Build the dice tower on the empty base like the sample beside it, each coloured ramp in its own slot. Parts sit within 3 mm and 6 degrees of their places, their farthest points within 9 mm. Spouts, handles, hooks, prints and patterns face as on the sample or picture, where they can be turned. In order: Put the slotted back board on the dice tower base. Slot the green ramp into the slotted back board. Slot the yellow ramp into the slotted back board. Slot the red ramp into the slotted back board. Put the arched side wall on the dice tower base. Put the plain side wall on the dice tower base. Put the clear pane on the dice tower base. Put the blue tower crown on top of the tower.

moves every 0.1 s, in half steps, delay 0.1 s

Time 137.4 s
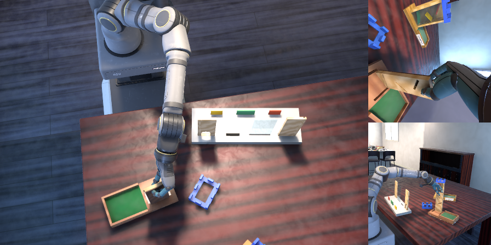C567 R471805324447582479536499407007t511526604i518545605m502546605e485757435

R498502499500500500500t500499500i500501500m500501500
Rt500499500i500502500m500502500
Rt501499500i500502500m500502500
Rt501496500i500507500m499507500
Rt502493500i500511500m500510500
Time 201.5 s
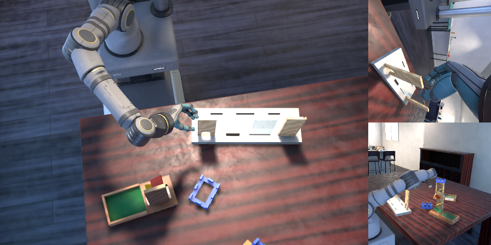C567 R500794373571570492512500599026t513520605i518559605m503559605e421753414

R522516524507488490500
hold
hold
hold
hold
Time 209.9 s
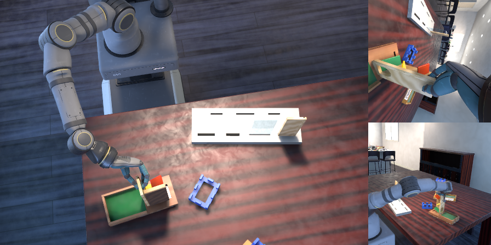C567 R459803326528564428594498534002t512533604i518547605m500548605e402754422

R501530503
R498530499m500484492
R499526497
R499520497
hold
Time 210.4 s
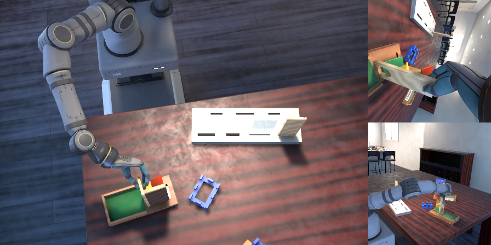C567 R459806326528563427594497535002t511534604i517547605m501548605e401756422

Rm503486492
hold
hold
hold
R497514496
hold
R495514496
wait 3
R499508497t507531483i499479489m504488494
R501504498t502511496i500493497m502496498
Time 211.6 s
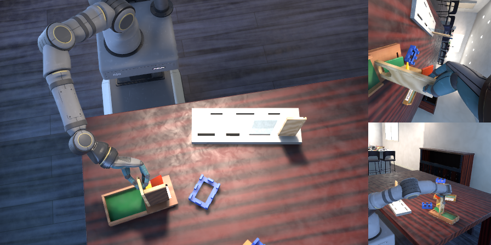C567 R459806326528563428594497535002t510534604i517548605m500548605e401756422

R501502498t500499500i500501500m499500500
Ri500501500m498501500
Rt500499500i500502500m499502500
Rt500499500i500502500m499502500
Rt501494500i500505500m500505500
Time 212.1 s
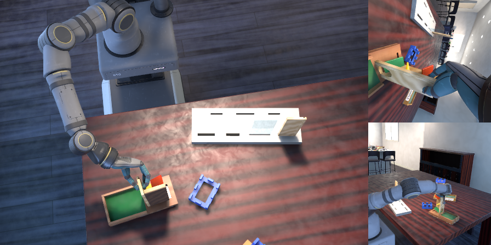C567 R459806326528563428594498535007t510531604i517551605m500551606e401756422

Rt502489500i500508500m501507500
Rt502492500i500506500m502505500
Rt502496500i500502500m502502500
R499498502m502500500
R497488505
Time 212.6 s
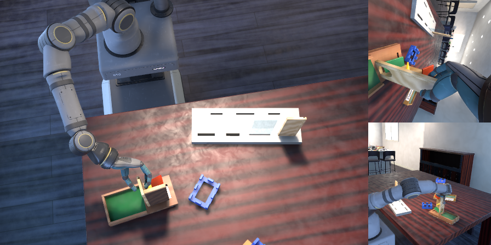C567 R459806326528563428594498535022t512522604i517557605m502557606e401756422

R495474511m501500500
R493458514
R493450514
R495450511
R497456505
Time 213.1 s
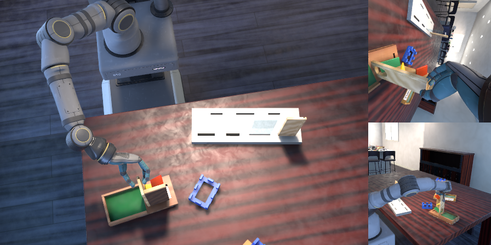C567 R458800328528563428594498534022t512522604i517556605m503557606e401753424

R499470502
R500484500
hold
hold
hold
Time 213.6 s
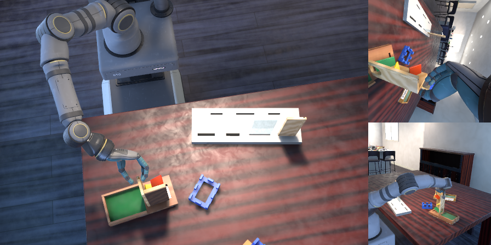C567 R458795329528563428594498535022t512522604i517556605m503557606e401750426

hold
B499507500
B497520499
B495535499
B493547499
B491556499
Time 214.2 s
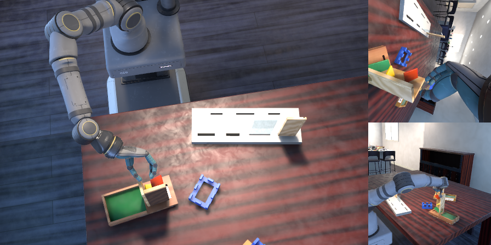C567 R467795331528563428594498534022t512522604i517556605m503557606e408750428

B490562498
R502498501 B490564498
B491561498
B492555499
B493545499
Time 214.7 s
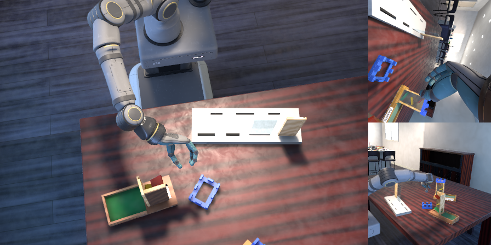C567 R499795342527563428594498534022t512522604i517556605m503557606e442750439

B495533499
B497518499
B502509500
B512512500
B524522500
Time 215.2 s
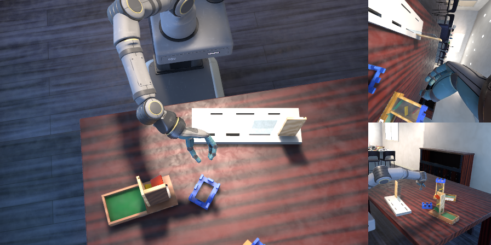C567 R508795343527563427594497534022t512522604i517556605m503557606e453750440

B533532500
B536535501
B532531500
B522521500
B510509500
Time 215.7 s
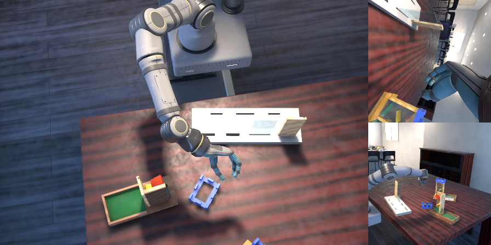C567 R526795330527564428594498534022t512522604i517556605m503557606e468750429

hold
hold
hold
hold
R506482511504506506500t500498500i500502500m500502500
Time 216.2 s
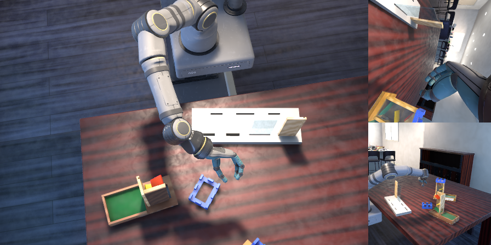C567 R526795329527563428594498534022t512522604i517556605m503557606e470750427

R511464529508514511500
R522446552513524519500
R531438570518530524500
R537438577519536525500
R540442579519540525500
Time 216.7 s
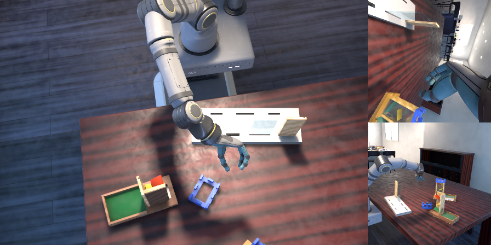C567 R530786338509571431598507520026t512520604i517558605m503558606e479735437

R540448574517546521500
R543454569514548518500
R542460562509550513500
R543464554506550510500
R542468546503552508500
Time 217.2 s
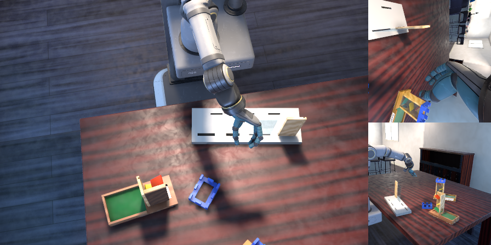C567 R536778351482577438598517493026t512520604i517558605m503558606e496723452

R543472540500552504500
R544476534496552503500
R545482530495552502500
R545486526494552499500e543502527
R546490524492552498500e551504524
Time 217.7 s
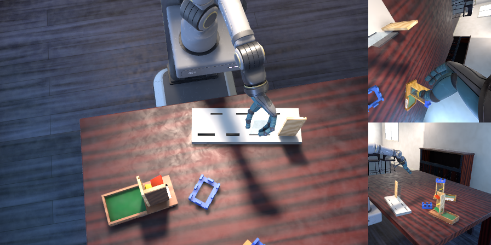C567 R544773359460575448589520460026t512520604i517558605m503558606e511720463

R548492520490552498500
R551498519489552499500
R554506517487552499500
R557512516487552499500
R559516516487552499500
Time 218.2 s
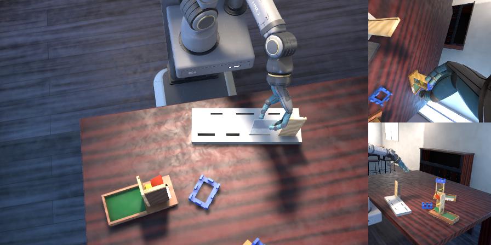C567 R554772364442572461567515428026t512520604i517558605m503558606e531724470

R561518516487550499500
R565522517487550500500
R569528517487550500500
R575534520488550503500
R579542524489550504500
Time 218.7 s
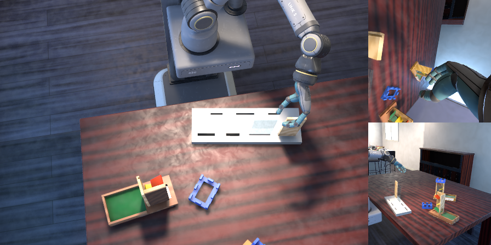C567 R566776367432569475542508410026t512520604i517558605m503558606e548735472

R584552528491550505500
R585562531493550506500
R578568532497544505500
R565570531499538506500
R541564526502530505500
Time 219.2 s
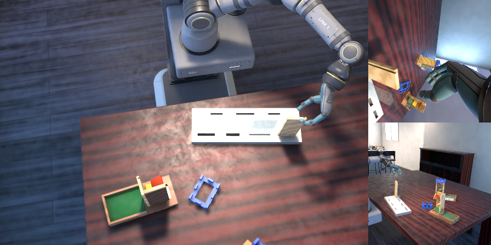C567 R582786373425566495510504401026t512520604i517558605m503558606e563754465

R522556519503522504500
R508538511
hold
R497506501500502500500
hold
